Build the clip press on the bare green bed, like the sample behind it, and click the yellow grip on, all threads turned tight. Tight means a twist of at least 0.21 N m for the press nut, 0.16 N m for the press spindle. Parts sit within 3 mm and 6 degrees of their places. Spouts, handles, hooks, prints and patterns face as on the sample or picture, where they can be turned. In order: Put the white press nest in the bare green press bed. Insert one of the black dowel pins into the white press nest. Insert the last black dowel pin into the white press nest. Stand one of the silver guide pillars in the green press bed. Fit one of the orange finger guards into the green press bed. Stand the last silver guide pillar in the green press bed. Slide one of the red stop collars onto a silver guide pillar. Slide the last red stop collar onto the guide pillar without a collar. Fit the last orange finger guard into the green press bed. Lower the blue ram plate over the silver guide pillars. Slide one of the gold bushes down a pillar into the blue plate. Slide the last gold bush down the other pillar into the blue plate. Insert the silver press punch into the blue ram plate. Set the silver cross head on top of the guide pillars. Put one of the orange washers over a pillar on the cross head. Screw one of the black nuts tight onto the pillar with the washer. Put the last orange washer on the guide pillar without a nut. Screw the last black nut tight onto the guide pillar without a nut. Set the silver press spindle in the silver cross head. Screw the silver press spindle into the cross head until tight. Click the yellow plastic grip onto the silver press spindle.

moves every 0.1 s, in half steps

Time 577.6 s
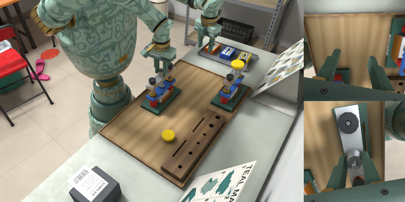C545 R505666455499600500414499550027e462559428 L556662493500600500563500422050e551633560

R500498500500408500500
R498500499500388500500
R498500499500386500500
R499500502501388498500
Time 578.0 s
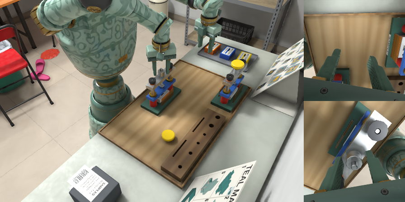C545 R505666454499600500404499472041e461566418 L556662492500600500563500422050e551633560

R499500502501388498500e496536466
R499500502500390500500
R500498500500390500500
R500500500500388500500
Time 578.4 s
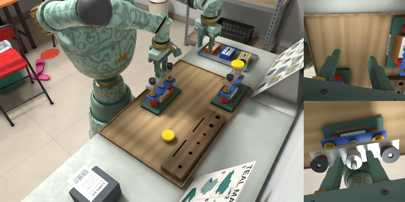C545 R505666455500600500454500411041e460574411 L556662492500600500563500422050e551633560

R500500500500388500500
R499500502500388500500
R499500502500390500500
R499500502500390500500
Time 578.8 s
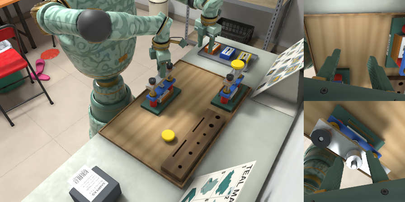C545 R505666455500600500534500406041e459583406 L556662492500600500563500422050e551633560

R497500501500388500500
R497500501500388500500
R499500502500388500500
R500500500500390500500
